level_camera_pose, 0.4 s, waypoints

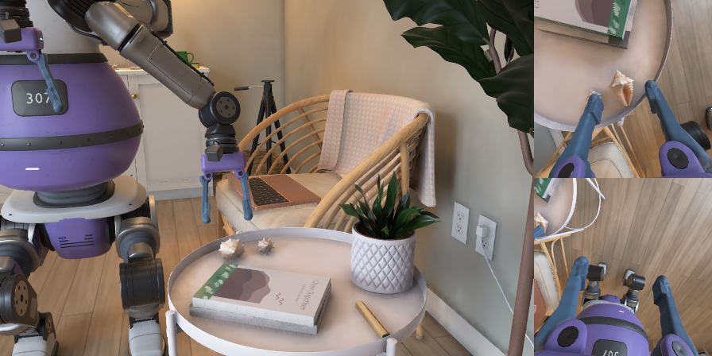R -402 86 765, 0 100 0, -97 0 -23, 100. L -84 320 877, 7 94 -33, -98 1 -18, 67. Camera 917, 0 27 96, 100 2 0
R399522441500600500403500477100 L479580469507594467402501482067

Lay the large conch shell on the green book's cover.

L480587469507594467402501482067
